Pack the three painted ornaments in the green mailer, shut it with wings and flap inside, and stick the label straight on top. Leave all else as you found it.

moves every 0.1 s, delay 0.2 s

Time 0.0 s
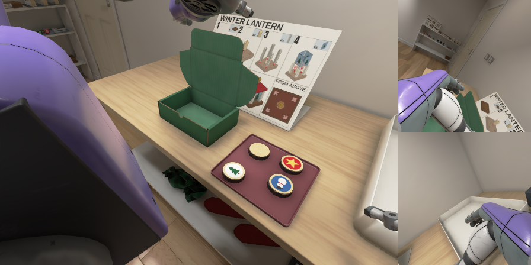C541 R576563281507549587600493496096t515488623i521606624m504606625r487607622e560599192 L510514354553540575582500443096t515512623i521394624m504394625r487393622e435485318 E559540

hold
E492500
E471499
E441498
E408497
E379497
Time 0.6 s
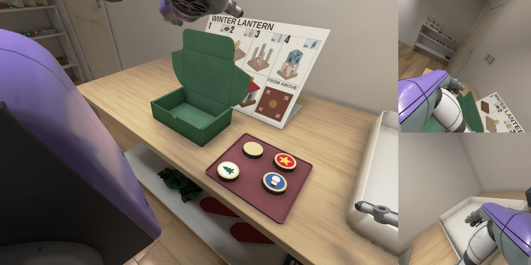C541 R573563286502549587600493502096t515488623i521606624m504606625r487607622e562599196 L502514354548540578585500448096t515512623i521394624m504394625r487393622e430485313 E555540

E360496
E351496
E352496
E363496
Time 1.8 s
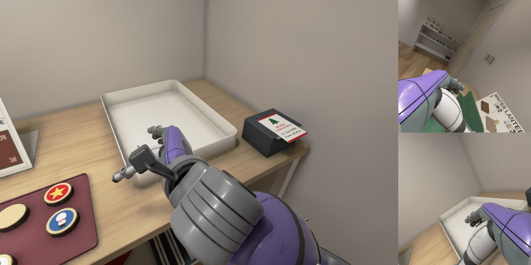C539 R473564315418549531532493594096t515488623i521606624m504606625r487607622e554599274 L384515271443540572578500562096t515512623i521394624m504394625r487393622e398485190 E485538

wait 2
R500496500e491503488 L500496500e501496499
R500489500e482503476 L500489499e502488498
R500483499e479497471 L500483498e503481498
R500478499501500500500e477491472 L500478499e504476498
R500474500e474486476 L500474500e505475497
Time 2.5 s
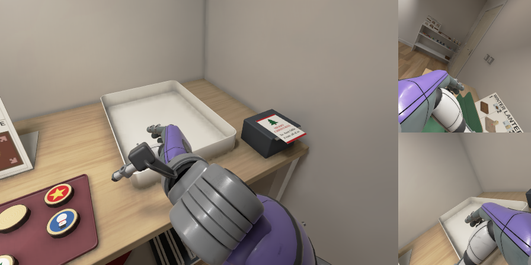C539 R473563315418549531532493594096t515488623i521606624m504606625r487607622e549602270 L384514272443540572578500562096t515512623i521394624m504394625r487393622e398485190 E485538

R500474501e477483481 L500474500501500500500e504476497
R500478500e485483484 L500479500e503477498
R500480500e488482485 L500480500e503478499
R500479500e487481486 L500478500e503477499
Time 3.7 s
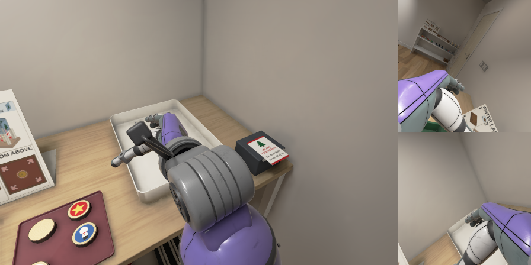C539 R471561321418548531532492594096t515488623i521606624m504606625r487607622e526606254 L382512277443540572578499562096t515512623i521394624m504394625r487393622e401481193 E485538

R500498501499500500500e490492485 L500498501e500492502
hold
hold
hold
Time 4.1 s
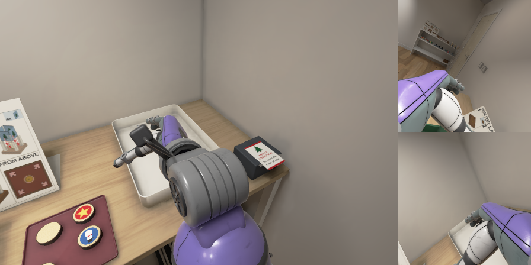C539 R471563323418549531532493595096t515488623i521606624m504606625r487607622e521606247 L382515279443540571578500562096t515512623i521394624m504394625r487393622e401481196 E485538

R500499499
hold
B500503501
B499506503
B499510504
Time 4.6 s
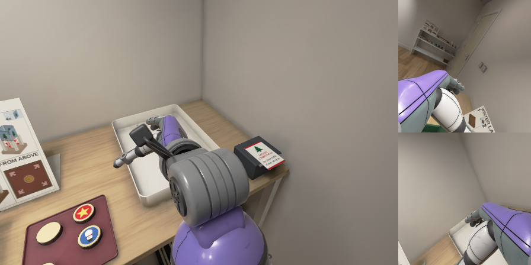C539 R471563323418549531532493595096t515488623i521606624m504606625r487607622e521605247 L382514279443540572578500562096t515512623i521394624m504394625r487393622e401481196 E485538

B498514505
B498517507
B497520509
B497523509
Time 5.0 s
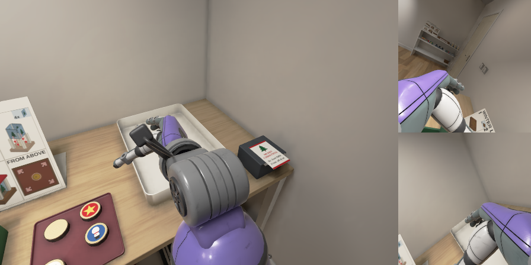C539 R471563323418549531532493595096t515488623i521606624m504606625r487607622e521605247 L382514279443540571578500562096t515512623i521394624m504394625r487393622e401481196 E485538

B496526510
B496529512
R499500500 B496531513
B496533514
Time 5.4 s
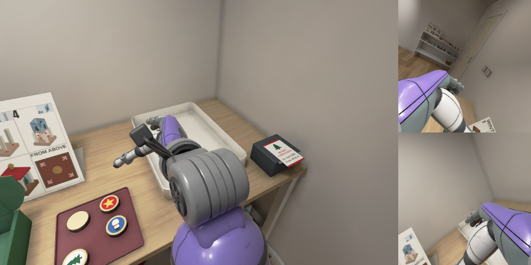C539 R471563323418549531532493595096t515488623i521606624m504606625r487607622e521605247 L382514279443540572578500562096t515512623i521394624m504394625r487393622e401481196 E485538

B495535514
B495537515
B495538516
B494538516
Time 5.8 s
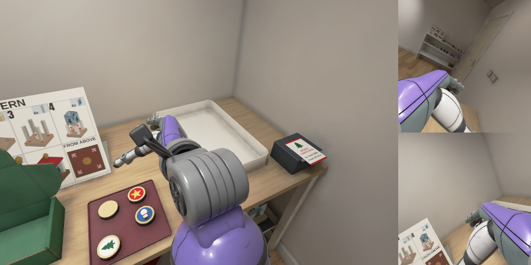C539 R471563323418549531532493595096t515488623i521606624m504606625r487607622e521605247 L382514279443540572578500562096t515512623i521394624m504394625r487393622e401481196 E485538

B494539516
L500500499 B495538515
B495538515
B495538516
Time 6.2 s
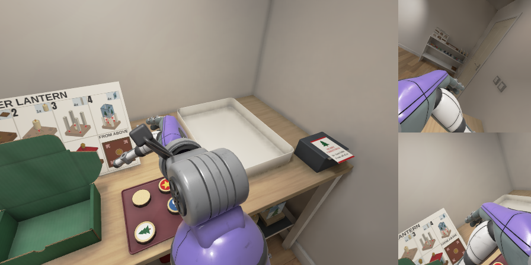C539 R471563323418549531532493595096t515488623i521606624m504606625r487607622e521605247 L382514279443540572578500562096t515512623i521394624m504394625r487393622e401481196 E485538

B495536515
B495535515
B495535514
B495533513
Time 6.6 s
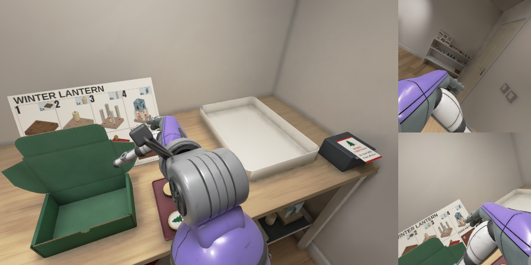C539 R471563323418549531532493595096t515488623i521606624m504606625r487607622e521605247 L382515279443540572578500562096t515512623i521394624m504394625r487393622e402481196 E485538

B496530512
B496527512
B497524510
B497521509
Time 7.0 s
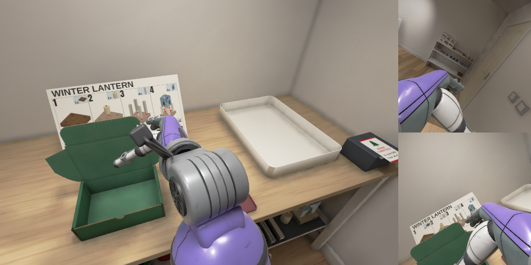C539 R471563323418549531532493595096t515488623i521606624m504606625r487607622e521605247 L382515279443540572578500562096t515512623i521394624m504394625r487393622e402481196 E485538

B498519508
B498516506
B498512504
B499508503
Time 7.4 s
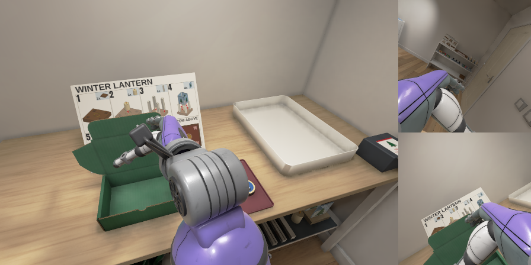C539 R471563323418549531532493595096t515488623i521606624m504606625r487607622e521605247 L382515279443540572578500562096t515512623i521394624m504394625r487393622e401481196 E485538

B500505502
hold
hold
hold
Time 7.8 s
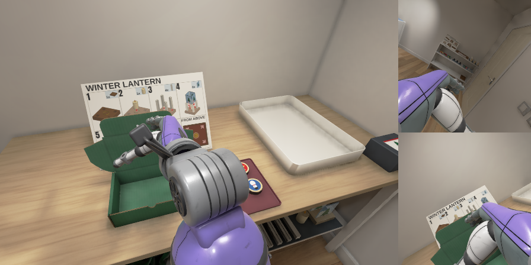C539 R471563323418549531532493595096t515488623i521606624m504606625r487607622e521605247 L382514279443540572578500562096t515512623i521394624m504394625r487393622e401481196 E485538

hold
hold
hold
E501512
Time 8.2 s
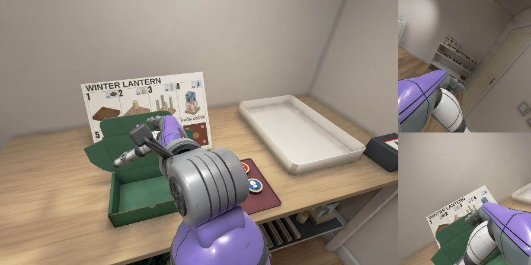C539 R471563323418549531532493595096t515488623i521606624m504606625r487607622e521605247 L382514279443540572578500562096t515512623i521394624m504394625r487393622e401481196 E485538

E502533
E504551
E504551
hold
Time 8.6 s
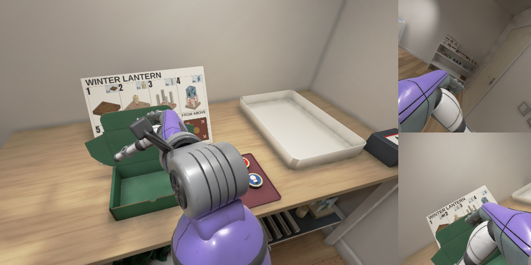C541 R471562323418549531532493594096t515488623i521606624m504606625r487607622e521605248 L382513280443540572578500562096t515512623i521394624m504394625r487393622e401480197 E485541

hold
hold
hold
hold
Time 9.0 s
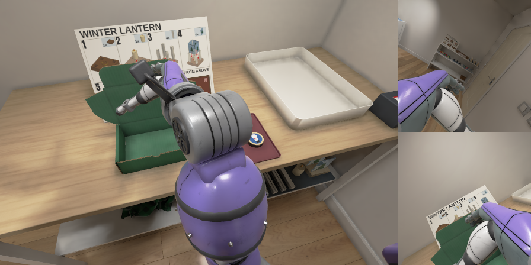C551 R472559325419549532534493594096t515488623i521606624m504606625r487607622e521601249 L383510284444540573579500561096t515512623i521394624m504394625r487393622e401476200 E486551

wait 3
Ri498500500m500487500r500495501
Ri496500500m500461491r500472499
Ri495500500m501444468r501440477
Rm502455454r502443452
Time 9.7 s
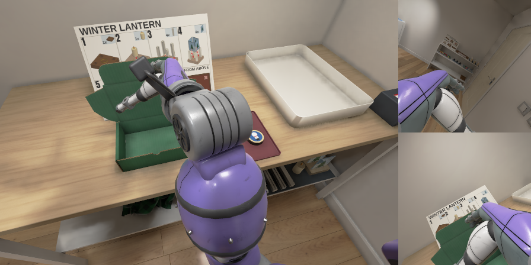C552 R472559326419549532534493594096t515488623i520606624m504597625r487603622e521601249 L383510284444540573579500561096t515512623i521394624m504394625r487393622e401476200 E486551

Ri498500500m502479461r505469452
Rm501495480r502493469
hold
Rr500500495
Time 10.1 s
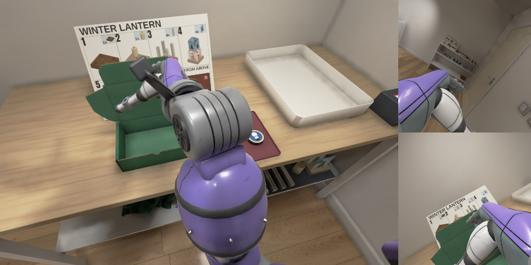C552 R472559326419549532534493594072t515488623i516605624m506544578r490540574e521601249 L383510284444540573579500561096t515512623i521394624m504394625r487393622e401476200 E486551

R502502501502496499500t500504501i500496501e515504507 L500505503502500495500t500496501i500504501m500504500r500505500
R509508503508486497500t500510501i500490501e553511523 L499517511505500484500t500490501i500510501m500510500r500510500
R515513506513478496500t500512501i500489501e590511534 L499527519509501473500t500489501i500512501m500512500r500512500
R519515506514474496500t500512500e603500533 L501530522511500468500t500487500i500512500m500512500r500512500
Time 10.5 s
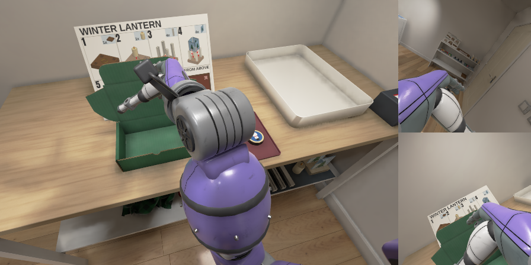C552 R473559326418549530529490595068t515490624i515602625m506544575r490540566e523602251 L383512285447542574579494561096t515509624i521397625m504396625r488396622e400477200 E486551

R519514505514474496500t500505500i500494500e592489522 L503529521511499466500t500488500i500511500m500512500r500512500
R519514504516475496500t500502500e579481513 L504528521510498465500t500488500i500511500m500512500r500512500
R520515504518475495500t500507501i500491501m500500499r500500499e574473512 L505528521510496463500t500487500i500511500m500512500r500512500
R522515504520478493500t500502500i500499500m500500499r501500500e565469511 L506527521509495462500t500489500i500511500m500512500r500512500
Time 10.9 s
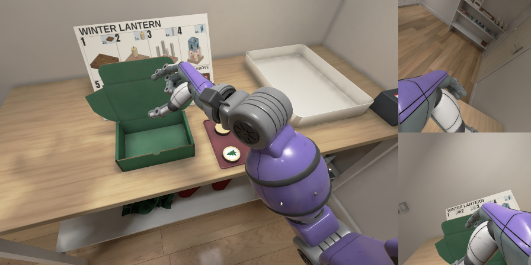C552 R480566327414551509492469595050t515503624i515591625m506544574r490540566e561602263 L384525294469550581564449557065t515493624i521414626m504413625r488413622e392487202 E486551

R524515504522480492500m501500500r500500501e556465511 L507526521508495461500t500490500i500512500m500512500r500512500
R524515503523483490500m500500501r500500501 L506524519507495461500t500492500i500506500m500505500r500505500
R525515503524485487500 L506524518506495460500t500498500i500505500m500505500r500504500
R526515502525486484500 L506524517506496460500t500497500i500502500
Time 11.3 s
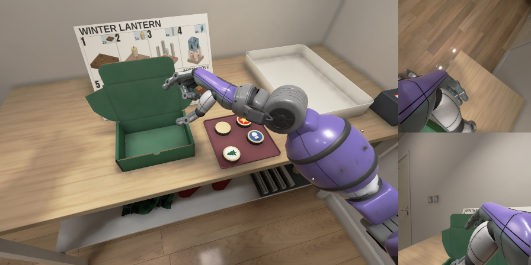C552 R490572328420559499459446573046t515505624i515589625m507544574r490540566e589590268 L388536304491550586520416551037t515480625i521428626m504428625r488428622e385499205 E486551

R528516501526486481500 L506525516506496460500t500498499i500504499
R529517499525486479500 L507524514507497461500t500499500i500501500
R530517499523485478500 L507523513509497462500t500499500i500499500
R530519499521484478500 L508521511511496462500
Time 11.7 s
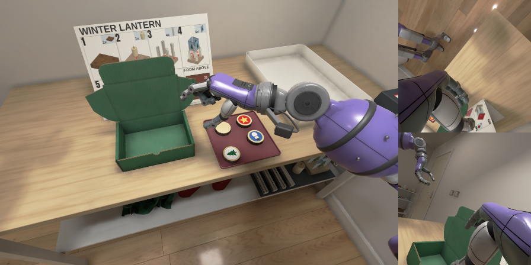C552 R502580329436576510432438539047t515505624i515589625m506544575r490540567e604576270 L392546311513541590464417543029t515476624i521432625m504431625r488430622e381510207 E486551

R530520499519484478500 L508518509512494464500
R530523499516483478500 L508516507513491465500
R527526499513483479500 L508513505513488466500
R524531499511483479500 L508511504511485466500
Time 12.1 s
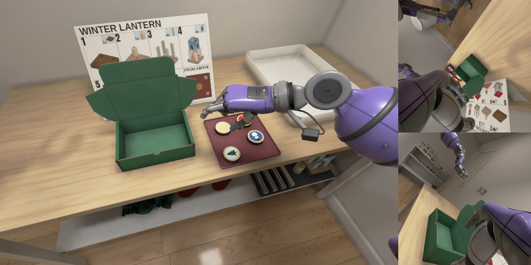C552 R516589329459588523410457504047t515505624i515589625m506544575r490540567e610568270 L395553316521515597421444526030t515476624i521430625m504431625r488430622e379522205 E486551

R519535499509485480500 L508509503508483466500
R515539498508486480500 L508507502504481466500
R510535498507490484500 L507506500499481468500
R505519499504495491500 L506504498495482468500e504517485
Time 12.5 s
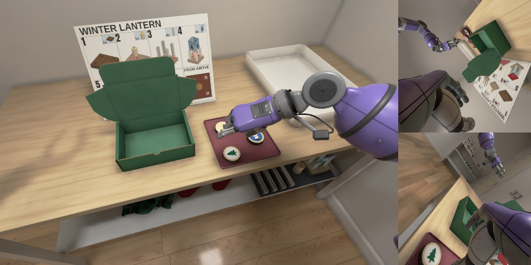C552 R526603329481593531404488476047t515505624i515589625m506544575r490540567e611565271 L397557319498496600401489497030t515476624i521430625m504431625r488430622e379531201 E486551

R501505499 L506503496491484467500e506521483
L506503493487485466500e510531479
L506503491484487466500e514539479
L505503487482490467500
